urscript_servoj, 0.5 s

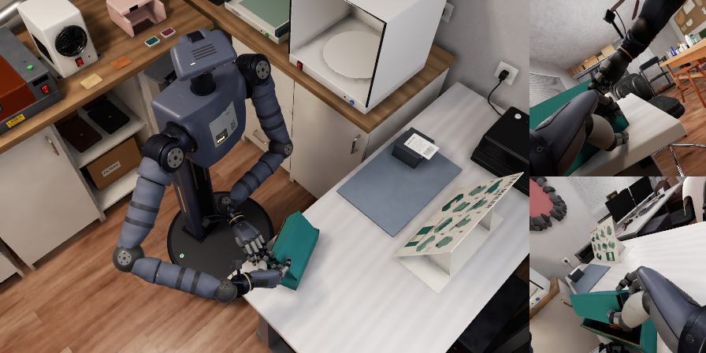R joints 19 60 -36 96 136 -43 -8, 481 -195 946, -24 91 -34, 97 25 -1, 24, tips 13 21 124, 16 76 125, 6 43 74, -10 40 66, -22 40 59. L joints 27 -2 -96 88 124 73 -84, 385 -217 838, 63 -34 -69, -68 19 -71, 30, tips 15 -24 125, 21 -69 125, 4 -70 125, -12 -70 122, -27 -72 109. Torso joints 721. Base. Camera 869 -772 2418, -34 45 -82, 81 59 -1
servoj([0.3239, 1.0482, -0.6198, 1.6816, 2.3748, -0.7426, -0.1388]) # right
rq_move(192) # right
set_thumb([0.013, 0.021, 0.124]) # right
set_index([0.016, 0.076, 0.125]) # right
set_middle([0.006, 0.043, 0.074]) # right
set_ring([-0.010, 0.040, 0.066]) # right
set_little([-0.022, 0.040, 0.059]) # right
servoj([0.4758, -0.0419, -1.6807, 1.5420, 2.1698, 1.2753, -1.4576]) # left
rq_move(175) # left
set_thumb([0.015, -0.024, 0.125]) # left
set_index([0.021, -0.069, 0.125]) # left
set_middle([0.004, -0.070, 0.125]) # left
set_ring([-0.012, -0.070, 0.122]) # left
set_little([-0.027, -0.072, 0.109]) # left
set_torso([0.721])
set_base([0.000, 0.000, 0.0000])

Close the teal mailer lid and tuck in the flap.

servoj([0.1170, 0.9384, -0.4274, 1.6444, 2.4708, -0.7942, -0.5262]) # right
rq_move(255) # right
set_thumb([0.018, 0.055, 0.113]) # right
set_index([0.020, 0.041, 0.114]) # right
set_middle([0.006, 0.043, 0.070]) # right
set_ring([-0.009, 0.040, 0.061]) # right
set_little([-0.021, 0.040, 0.056]) # right
rq_move(176) # left
set_middle([0.004, -0.070, 0.126]) # left
set_ring([-0.013, -0.069, 0.122]) # left
set_little([-0.027, -0.071, 0.109]) # left
set_base([0.000, 0.000, -0.0002])
